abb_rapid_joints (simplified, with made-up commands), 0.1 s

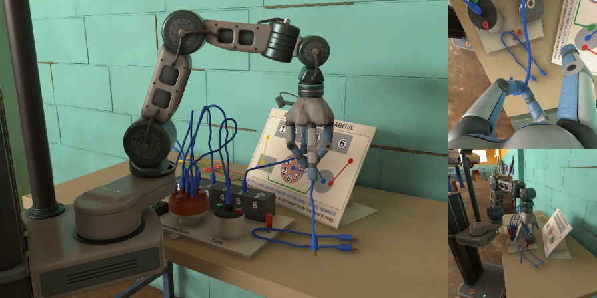R joints -36 64 13 93 0 74 2, 529 -82 214, 0 0 -100, 86 -51 0, 0, tips 0 -6 158, 102 0 154, 0 8 157, -102 0 154. Torso joints 575. Base. Camera -78 -905 529, 41 87 -27, 90 -43 -2
MoveAbsJ [-36.2,64.4,13.3,93.1,-0.1,73.9,2.4], v10, fine, tool0;
g_MoveTo 0.0;
Set_thumb [0.0,-6.5,158.0];
Set_index [102.1,0.0,153.6];
Set_middle [0.0,8.1,157.4];
Set_ring [-102.1,0.0,153.8];
Set_torso [575.3];
Set_base [0.0,0.0,0.0];

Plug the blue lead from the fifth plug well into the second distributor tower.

MoveAbsJ [-38.3,67.0,14.1,94.3,-0.1,71.7,1.9], v150, fine, tool0;
Set_thumb [0.0,0.8,154.1];
Set_index [102.0,0.0,153.7];
Set_middle [0.0,-0.1,152.8];
Set_ring [-102.0,0.0,153.9];
